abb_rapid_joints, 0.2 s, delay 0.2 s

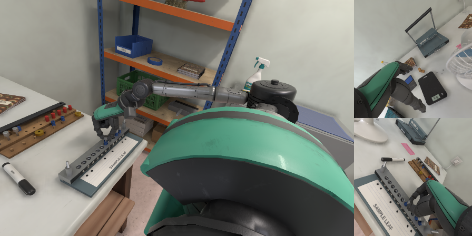R joints 95 112 -94 119 98 -41 -19, 413 -439 822, 2 1 -100, 94 34 2, 2, tips 16 34 125, 16 57 126, 6 45 63, -10 43 56, -22 42 52. L joints 103 53 -45 106 73 -108 41, 516 242 1132, 0 0 -100, -100 0 0, 96, tips 15 12 123, 21 -106 124, 4 -106 125, -13 -107 122, -28 -104 102. Torso joints 166. Base. Head -72 30. Camera 128 -86 1226, 15 -82 -55, -93 -31 22
T_ROB_R: MoveAbsJ [94.8,111.8,-94.4,119.1,98.3,-40.9,-18.5], vmax, fine, tool0;
T_ROB_R: g_MoveTo 1.8;
T_ROB_R: Set_thumb [15.8,34.3,124.8];
T_ROB_R: Set_index [16.5,57.1,126.3];
T_ROB_R: Set_middle [6.5,45.1,63.3];
T_ROB_R: Set_ring [-10.5,42.7,56.5];
T_ROB_R: Set_little [-22.0,41.9,51.7];
T_ROB_L: MoveAbsJ [103.5,53.4,-45.0,106.1,72.8,-108.4,41.4], vmax, fine, tool0;
T_ROB_L: g_MoveTo 96.0;
T_ROB_L: Set_thumb [15.1,12.0,123.1];
T_ROB_L: Set_index [21.1,-105.7,124.2];
T_ROB_L: Set_middle [4.0,-106.2,125.3];
T_ROB_L: Set_ring [-12.5,-106.9,121.5];
T_ROB_L: Set_little [-28.1,-104.4,102.2];
Set_torso [165.9];
Set_base [0.0,0.0,0.0];
Set_head [-71.9,30.0];

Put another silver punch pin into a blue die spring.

T_ROB_R: MoveAbsJ [94.3,111.5,-95.2,118.9,97.9,-39.7,-18.7], vmax, fine, tool0;
T_ROB_R: g_MoveTo 0.0;
T_ROB_R: Set_thumb [17.0,44.1,121.9];
T_ROB_R: Set_index [17.9,46.8,122.9];
T_ROB_R: Set_middle [6.5,45.1,63.1];
T_ROB_R: Set_ring [-10.6,42.8,56.1];
T_ROB_R: Set_little [-21.4,41.4,51.8];
